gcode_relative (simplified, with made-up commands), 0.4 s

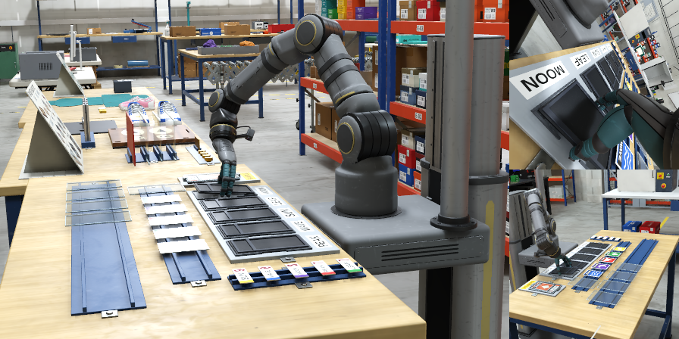R 316 -258 14, 21 -1 -98, 2 100 -1, 78, tips 13 -5 104, 18 85 104, 3 86 105. Base. Camera 651 1489 423, -22 -95 -20, -97 23 -2

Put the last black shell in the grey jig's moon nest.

G91 G1 X-0.5 Y-0.3 Z-1.3 A0.3 B0.0 C0.0 S80.6
M100 (thumb) 0.1 -7.8 -0.8
M100 (index) 0.1 6.1 -1.0
M100 (middle) 0.1 2.7 -0.3
